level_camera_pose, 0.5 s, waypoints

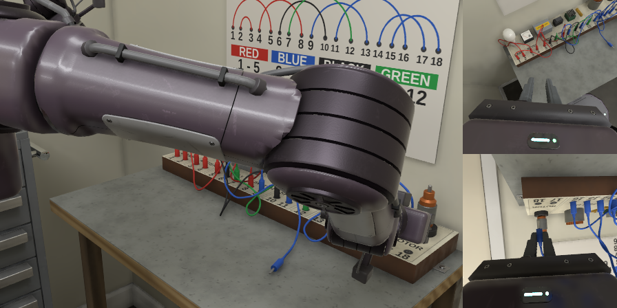R 306 397 770, 58 38 72, -78 0 63, 11. L -270 227 1114, 54 82 19, 20 9 -98, 24. Base. Camera 512, 0 34 94, 100 0 0
R576599443558538572422500563011 L433557529554582519520509402024 B500500500

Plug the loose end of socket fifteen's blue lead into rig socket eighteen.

R577606444558537573422500562000 L432557529554582519520509402024
